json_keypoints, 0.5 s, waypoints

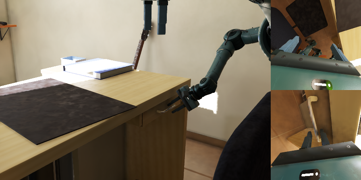R 530 9 23, 76 9 -64, 64 -1 77, 28. L 365 461 438, 0 0 -100, 77 -64 0, 110. Camera -61 1156 510, 55 -78 -30, -82 -58 0
{"right": {"points": [438.9, -2.5, 99.3, 515.1, 9.1, 4.2, 545.9, 8.6, 41.1]}, "left": {"points": [365.1, 460.8, 557.7, 415.2, 418.9, 437.8, 315.6, 502.5, 437.6]}}

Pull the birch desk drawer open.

{"right": {"points": [439.2, -2.7, 99.3, 522.2, 8.8, 12.3, 539.5, 8.4, 33.0]}, "left": {"points": [365.1, 460.8, 557.8, 415.2, 418.9, 437.9, 315.6, 502.4, 437.7]}}
